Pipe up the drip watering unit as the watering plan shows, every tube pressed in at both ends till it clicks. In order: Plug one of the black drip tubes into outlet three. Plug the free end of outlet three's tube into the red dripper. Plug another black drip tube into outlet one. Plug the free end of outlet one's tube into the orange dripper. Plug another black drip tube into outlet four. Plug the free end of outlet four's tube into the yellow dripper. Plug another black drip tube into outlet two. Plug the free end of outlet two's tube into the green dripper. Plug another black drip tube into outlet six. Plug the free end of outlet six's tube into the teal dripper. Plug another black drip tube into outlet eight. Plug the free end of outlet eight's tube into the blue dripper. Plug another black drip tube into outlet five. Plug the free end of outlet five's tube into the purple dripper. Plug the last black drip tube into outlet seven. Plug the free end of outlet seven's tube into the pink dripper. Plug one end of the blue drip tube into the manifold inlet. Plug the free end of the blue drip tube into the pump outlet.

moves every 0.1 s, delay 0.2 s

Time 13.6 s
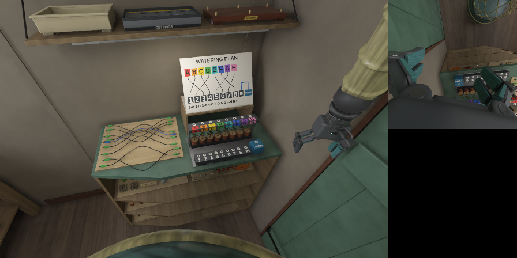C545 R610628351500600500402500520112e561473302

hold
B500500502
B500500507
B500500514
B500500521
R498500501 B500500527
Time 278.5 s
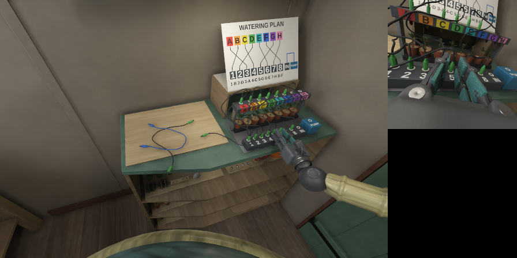C545 R593641383490515598599512508021e683594250

R466486488483508508500
R465486489484508508500
R463487490484507508500e488490541
R463486490484507508500e486490543
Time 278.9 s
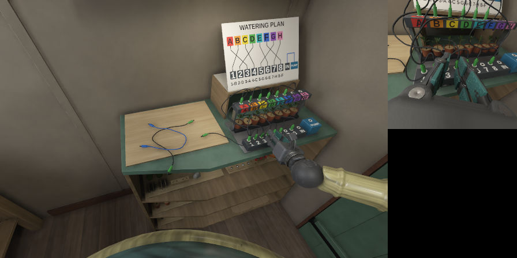C545 R579636377498538593597524493021e681589262

R464486491483508508500
R464487492483508508503
R464489495484508507500
R465492499484509507506
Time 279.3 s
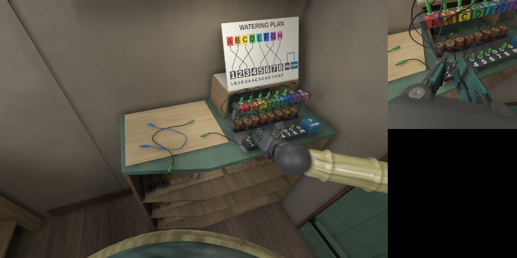C545 R564630373501559581592532475022e674583281

R466495505484509507500
R467497510484509507506e470493547
R468501514484510506500e468497545
R469504518484510506507e467499543
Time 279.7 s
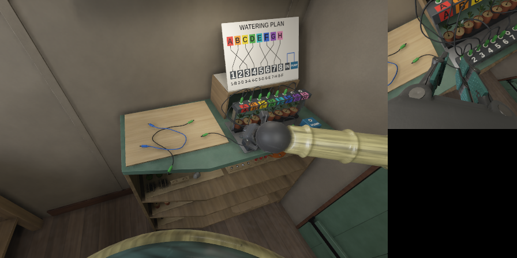C545 R552628374504574567585533458031e663579301

R470507523484510506500
R472508526485510505507
R473508528485510505500
R473510528485510505507
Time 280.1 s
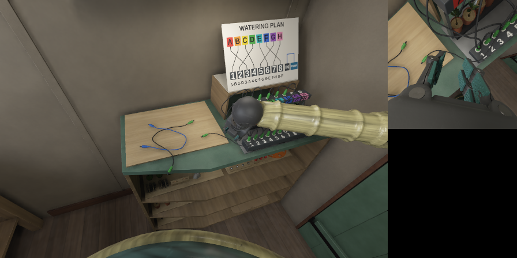C545 R539631382505589546574527439045e648579318

R473511527485510505500e463511530
R473511527485511505506
R475513526486510505500
R477516523487509504500
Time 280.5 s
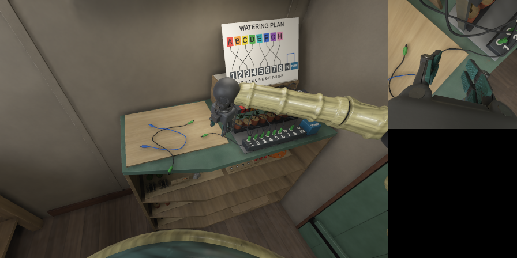C545 R527635395504597523561516422060e632583332

R484521516489508503500
R491524509492506502500
R497520503496504502500
R500512501498502501503e498512500
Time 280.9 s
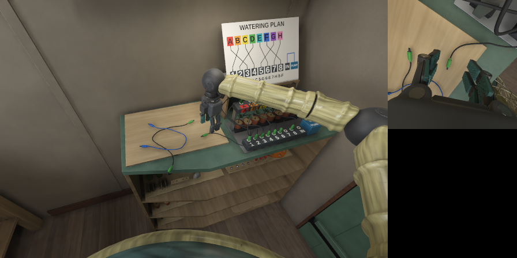C545 R519645404501600502549501413063e621588339

R501506500500501500503e499507500
hold
hold
hold
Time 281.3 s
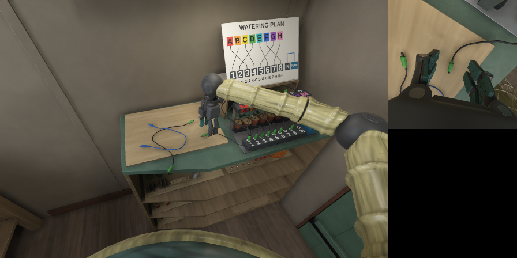C545 R519648404500600500547500412066e620591339

hold
hold
hold
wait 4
R501511499499497500479
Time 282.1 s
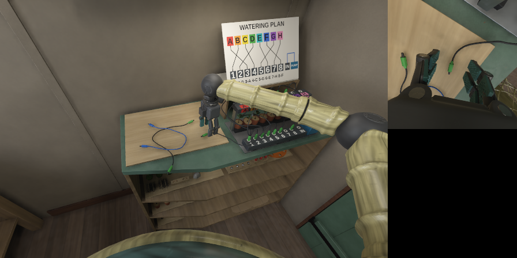C545 R519648404500600501547501412066e620591339

R501520499499495500500
R501519500
R500511500
R500505499
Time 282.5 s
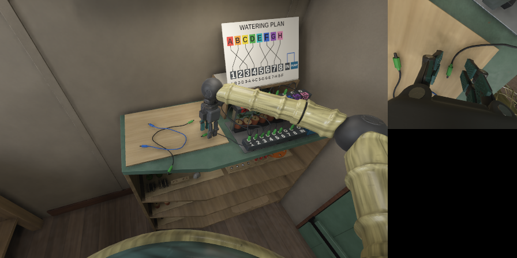C545 R519655404500600499551500414045e620594338

R500503500
hold
hold
R500501500500500500460
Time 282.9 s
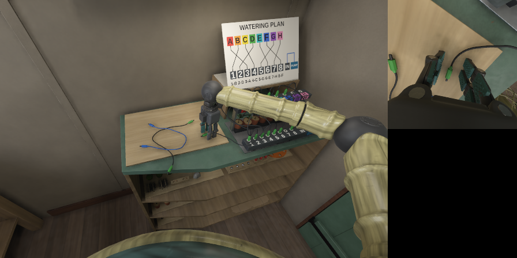C545 R519656404500600500551500414045e620594339

R500501500500500500460
R500501500499500500460
R500502499499500500471
hold
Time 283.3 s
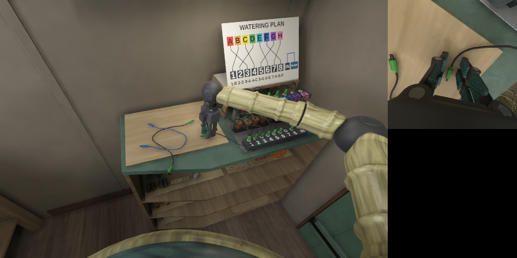C545 R519656404500600500551500414011e620594339

hold
hold
hold
R500498500500500500500
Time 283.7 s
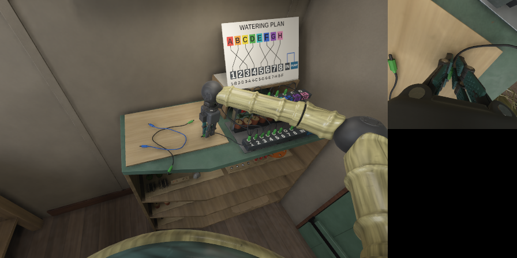C545 R519656404500600500551500414011e620594338

R501485500502499499500
R504469500505497498500e505483499
R510456493508496496500e514475494
R515453485510495495500e520470490
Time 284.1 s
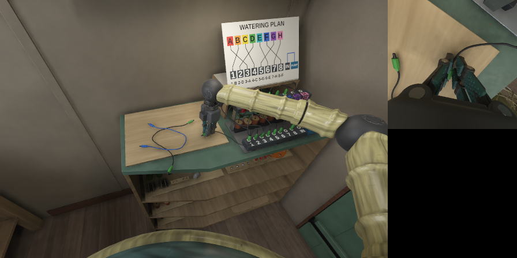C545 R520649404501600504553502415011e621590338

R519455477511494494500e526470486
R523459472511493494500e530473480
R526461470512493493500e531473477
R528463470512493493500e531476475
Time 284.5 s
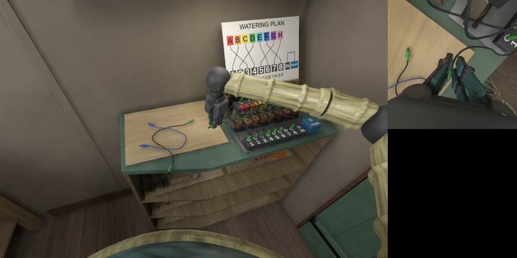C545 R528629395508597521561512421011e633577331

R534466477513493492500e533476471
R542470485513493491500e534478467
R548477496513494491500e535488464
R551482506513494491500e535493462
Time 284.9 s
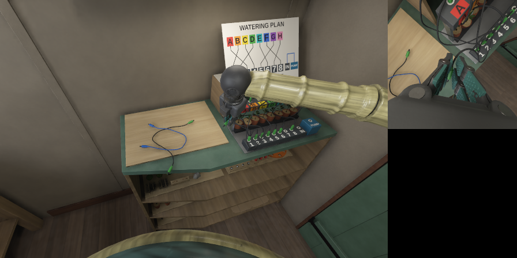C545 R543615385515590542571519432011e647568319

R552487513513494491500e532498462
R552489516513494491500
R552491517513494491500
R553491517514494491500
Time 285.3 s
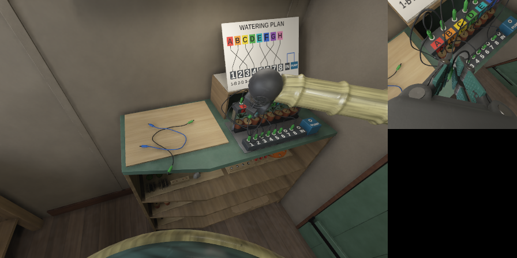C545 R569608390522575562580522444011e661566302

R553491517514494491500
R552490517514494491500
R552490517513494491500
R552490517513494491500e518513460
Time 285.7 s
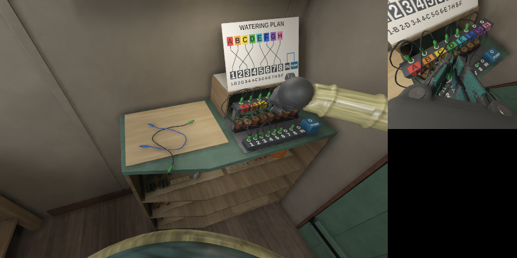C545 R592604398525558577588520456011e672568283

R552491517514494491500
R551491518514494491500
R547491523514494491500
R541492530515494490500
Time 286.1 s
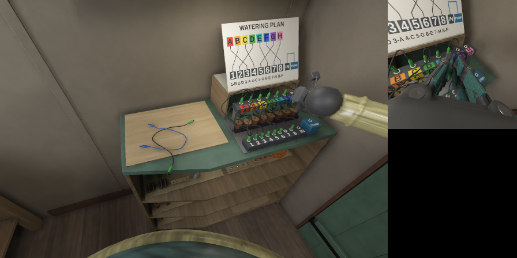C545 R612601404524541588593516467011e680573266

R526496540515494489500
R511500547515495490500
R498504549514496491500
R491508545512496492500
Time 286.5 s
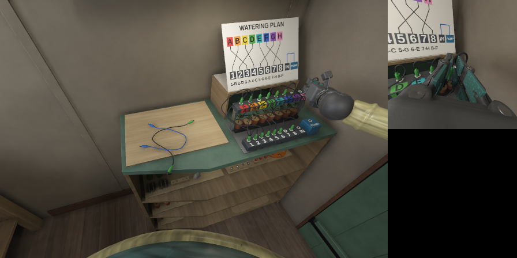C545 R624598423521515597597507478011e680577266

R492515534509497493500e489523527
R495521522507498495500
R498519512
R498512506502499499500
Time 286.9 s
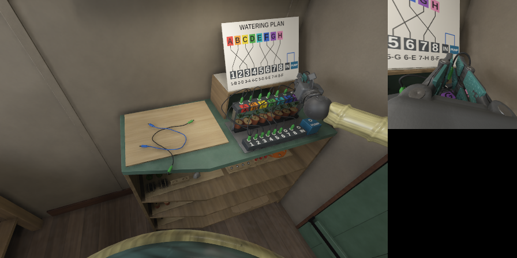C545 R623603436518502598598500482011e675585278

R498506502
hold
R499501501
hold
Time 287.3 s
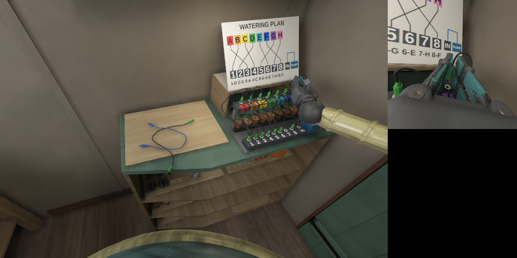C545 R622607437517500598598500483011e675587279

hold
hold
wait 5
R501505500
R504509499
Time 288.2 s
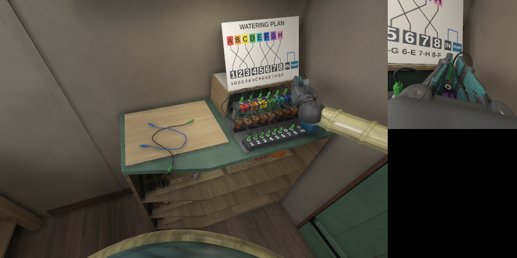C545 R622607438517500598598500483011e674587280

R504509499
R502507500
R500506500
R499506500
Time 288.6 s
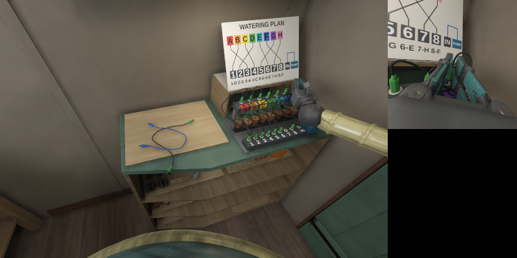C545 R623610437517500599599500483011e674589279

R499506500
R499508501500500500500
R499509501
R499510501
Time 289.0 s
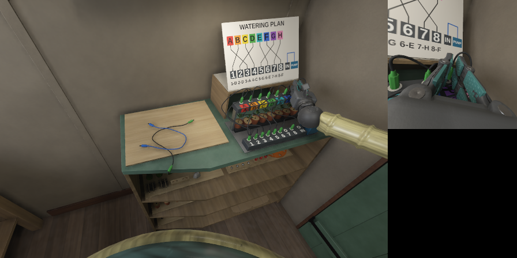C545 R623612437517499598598500483011e674590280

R499510501
R500511501
hold
hold
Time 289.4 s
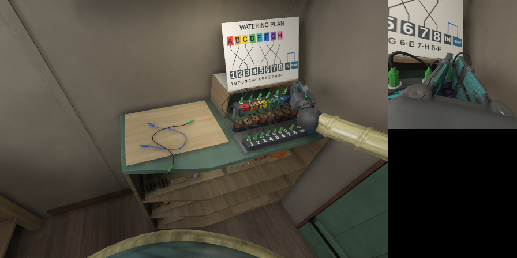C545 R624614437517499598598500483011e674591280

R498503500
R497499499
R497498499
hold
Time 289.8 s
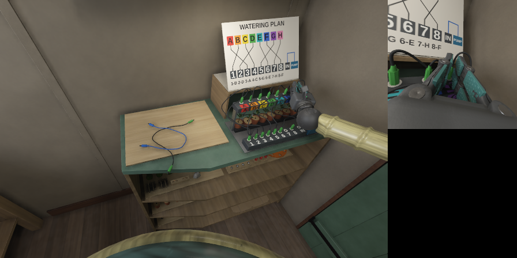C545 R623613437518499598598500482011e674590279

hold
R497498499500500500510
R497499499
hold
hold
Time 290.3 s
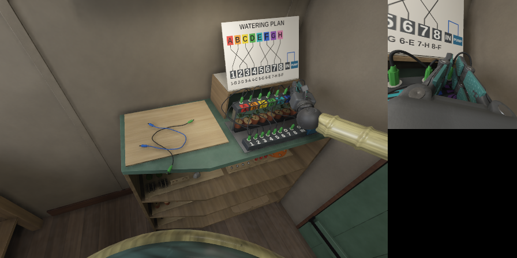C545 R623613437518499598598500482021e674590280

hold
hold
hold
R497498484498497498500
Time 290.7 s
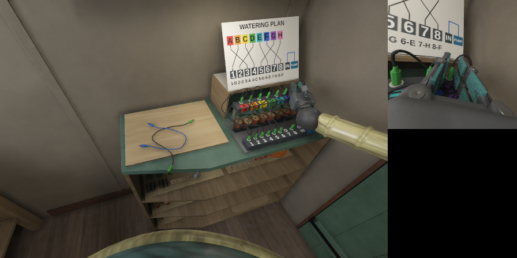C545 R623613437518500598598500482021e674590279

R494494467497494495500
R493486456495491492500
R491480453493489490500
R489476454493487489500
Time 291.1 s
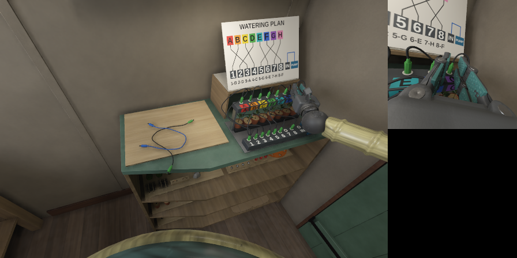C545 R621611425510503599599492490021e679586269

R487475457493486488500
R483479461492486488500
R476484466492486488500
R466490472492486488500
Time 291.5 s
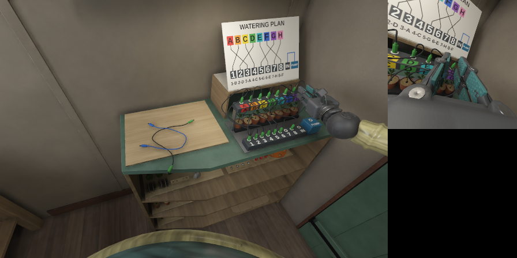C545 R614601404490515598595473513021e684576249

R459495476492487488500
R453500480492487488500
R449503483492486488500e494476517
R447504485492486488500e493474522
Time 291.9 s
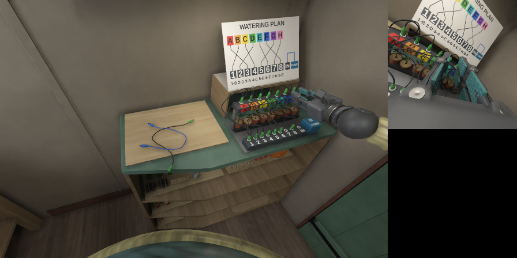C545 R599599395477527594586461532021e684566246

R447505485492486488500
R449506485492486488500
R449505484492486488500
R449505485492487488500
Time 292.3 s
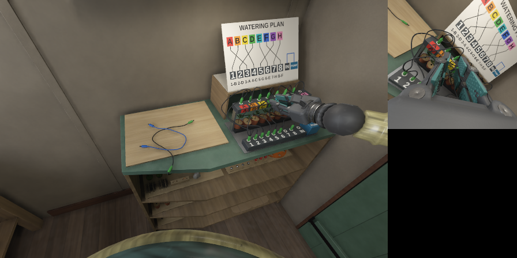C545 R577603388465542584569452553021e680555257

R449505485492487488500
R449505484492487487500
R449505484492487487500
R449505484492487488500e457447536
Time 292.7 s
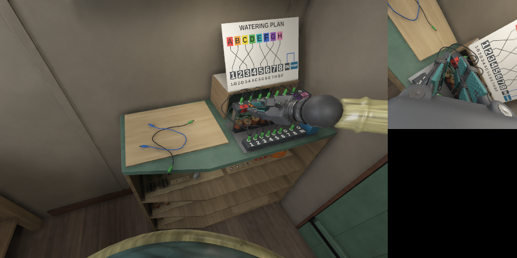C545 R555605381460558571548447571021e669534272

R449505485492487488503e451448536
R450507489492487488500e444448537
R452509494492486488505e438451537
R456514503492486488500e437461537
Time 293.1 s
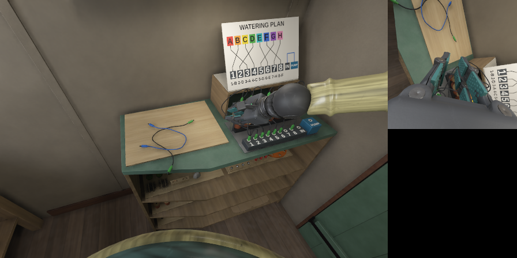C545 R531608375460575553520451585027e648511288

R460516511492487488506e441476539
R466521521492487488500
R470524529492487489507
R473525533492487489500
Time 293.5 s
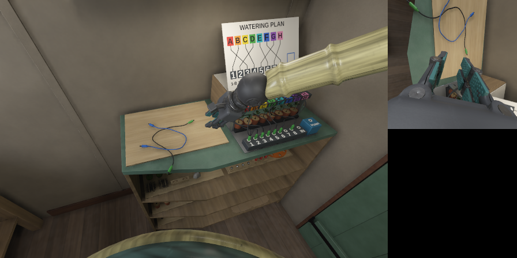C545 R515616382466587536493460591037e623501306

R475526535493487489508
R475526535493487488500
R474526536493487488507
R474526537493487488500
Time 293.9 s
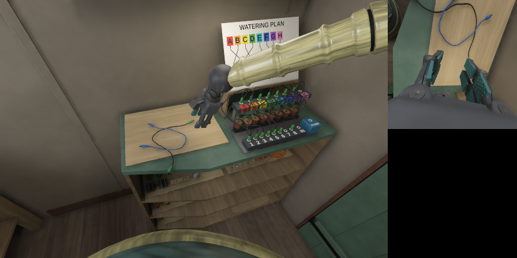C545 R505626395475595521472472592050e608515327

R476527537494487489506
R478527536494488489500
R482527535495489489500
R490525531496491492500
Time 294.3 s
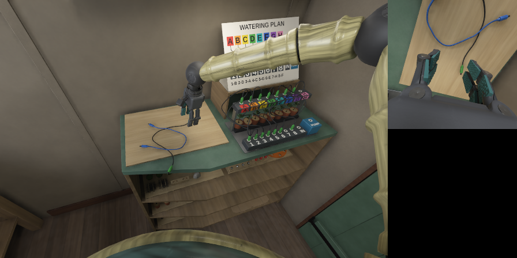C545 R493639413491600504449492586063e588531343

R499521525498494494500
R505514517500496496500
R505508510501498498500
R503504504
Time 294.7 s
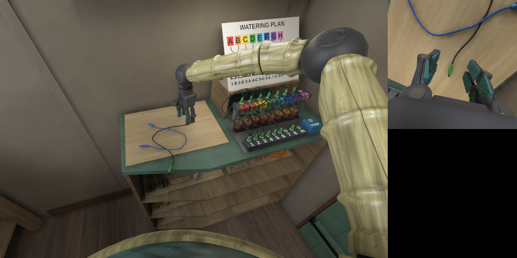C545 R492647422499600500441500581063e576543349

R502501502
R501500501
hold
hold
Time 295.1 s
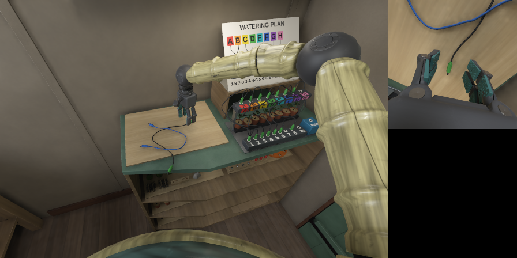C545 R493648424499600500441499581063e576544350

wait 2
R501499500
hold
R501500499
hold
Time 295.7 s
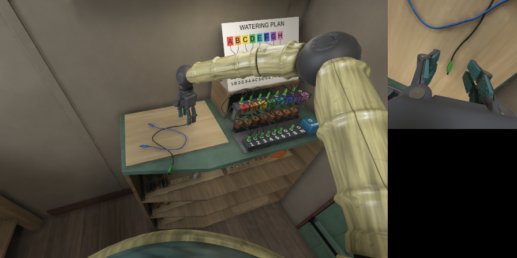C545 R493648424499600501441499581063e576544350

R500500500
R500500500500500500477
R500505499499499500500e496500501
R500511499499499499467e496503501
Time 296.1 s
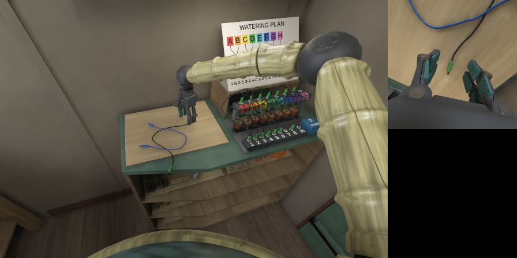C545 R493648423499600501441499581063e576544350

R500514499
R500514499500499500500
R500510500
R500506500
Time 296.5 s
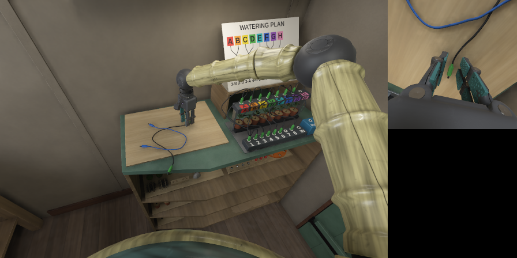C545 R493655423500600500439500580030e575546351

R499504499
hold
R500501500
hold
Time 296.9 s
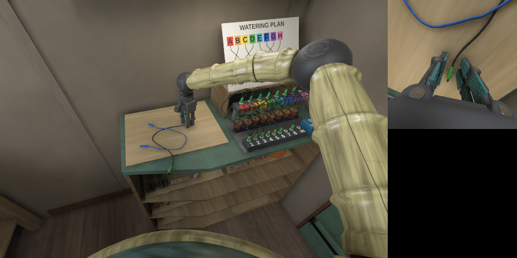C545 R493656423500600500439500580030e575548351

R500501500500500500470
hold
hold
hold
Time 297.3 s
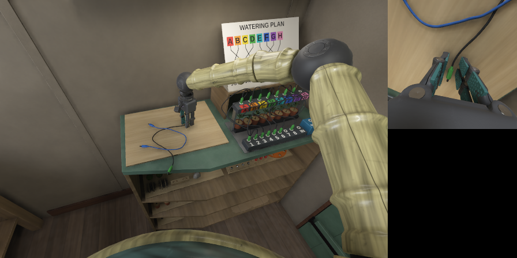C545 R493656423500600500439500580011e575548351

hold
hold
R496485497501503502500
R492470494501507504500
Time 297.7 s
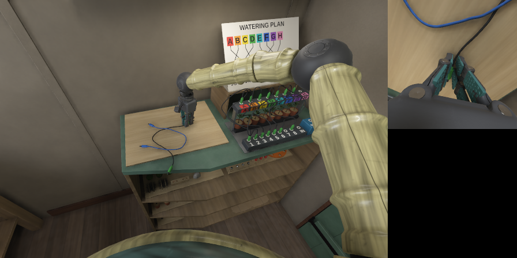C545 R493656423500600500439500580010e575548351

R491457492502511507500
R492452491502513509500e519470487
R493451492502514510500e521469485
R494453492502515511500e522472484
